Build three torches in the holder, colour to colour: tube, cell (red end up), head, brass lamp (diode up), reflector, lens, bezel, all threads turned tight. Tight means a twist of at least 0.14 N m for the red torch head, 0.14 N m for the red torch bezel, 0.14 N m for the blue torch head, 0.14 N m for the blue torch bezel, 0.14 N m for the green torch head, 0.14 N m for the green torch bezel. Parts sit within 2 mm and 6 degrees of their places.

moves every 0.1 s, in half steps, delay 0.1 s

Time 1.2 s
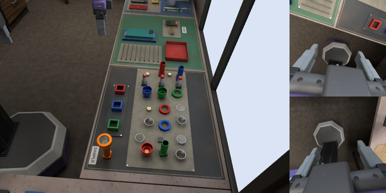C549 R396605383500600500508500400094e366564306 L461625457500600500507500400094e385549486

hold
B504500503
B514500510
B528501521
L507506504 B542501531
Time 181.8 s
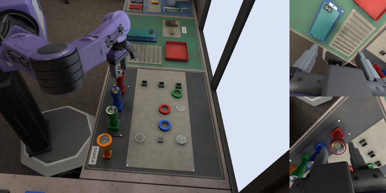C549 R480651415500600501554499584052e459576336 L501626507500600500535500406094e420549514

hold
R503492495
R508478489
R526470473
R552472451
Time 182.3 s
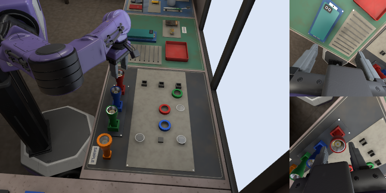C549 R481649414500600501553499584052e458576336 L501626507500600500535500406094e420549514

R575482429
R589492414
R596498406
R600502404
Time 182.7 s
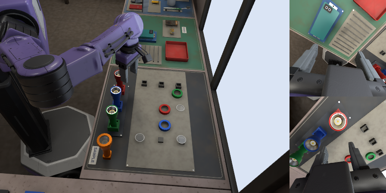C549 R493646403500600501554499584052e453579330 L501626507500600500535500406094e420549514

R601504402
R601508402
R601510402
R600516404
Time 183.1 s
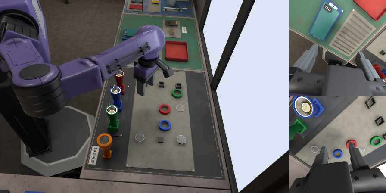C549 R509647387499600501554499584052e451583327 L501625507500600500535500406094e420549514

R600520404
R599524406
R599534406
R597544409
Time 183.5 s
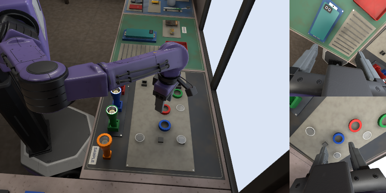C549 R525650372499600501554500584052e453582329 L501625507500600500535500406094e420549514

R589558416
R577572428
R557578445496500498500
R537574465
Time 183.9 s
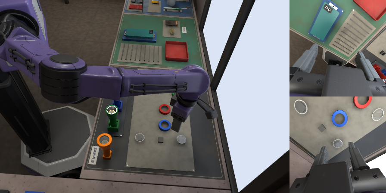C549 R539660358499600501554500584052e460582335 L501626507500600500535500406094e420549514

R520556484
hold
hold
R500502500
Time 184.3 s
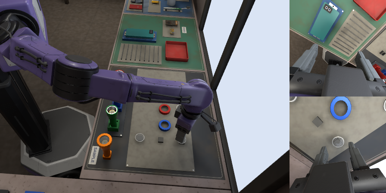C549 R542668355499600500554501584052e465586340 L501626507500600500535500406094e420549514

hold
hold
R500512500
R502526501
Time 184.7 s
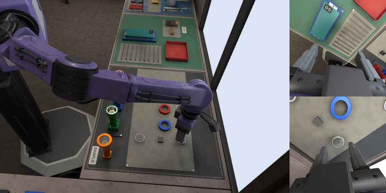C549 R542668355500600500554500584052e465586339 L501626507500600500535500406094e420549514

R502540501501500498500
R502544501
R500542500
R500534500
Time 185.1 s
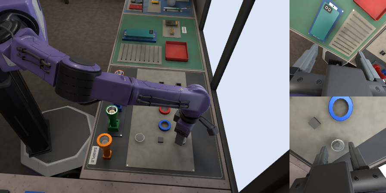C549 R543675355500600500554500584052e466588340 L501626507500600500535500406094e420549514

hold
R499510502
hold
hold
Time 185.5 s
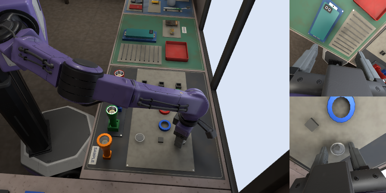C549 R543678355500600500554500584052e467590341 L501626507500600500535500406094e420549514

hold
R498498499500500500481
hold
hold
R500500500500500500497
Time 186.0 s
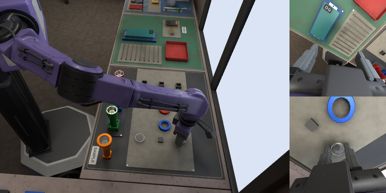C549 R543678355501600500554500584035e466590341 L501626507500600500535500406094e420549514

R500498500
R500482500
R499458502
R492426502
R482402504
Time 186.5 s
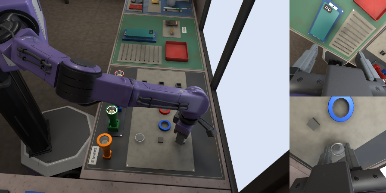C549 R543674355501600500554500584035e466589340 L501626507500600500535500406094e420549514

R463388505
R442386510501500503500
R418400513
R399418518
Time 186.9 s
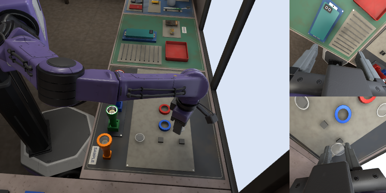C549 R536657356501600500554499584035e459583334 L501626507500600500535500406094e420549514

R381442522
R374460527
R367478531e416632453
R366488530e419630470
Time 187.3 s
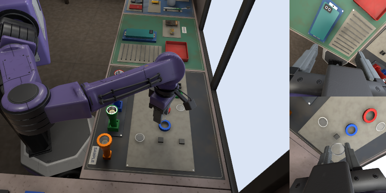C549 R518647359501600500554499584035e444592322 L501625507500600500535500406094e420549514

R363496526e416610479
R362498523
R365500523
R373502520
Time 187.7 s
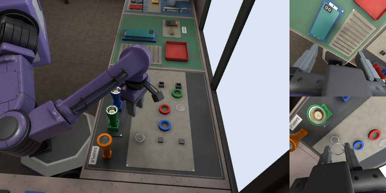C549 R496646364501600501553499585035e431612318 L501626507500600500535500406094e420549514

R396506516
R421510512
R452510508
hold
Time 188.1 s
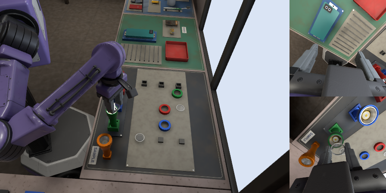C549 R479647367501600500554499584035e418619317 L500625507500600500535500406094e420549514

hold
hold
hold
R499510502
R499518502
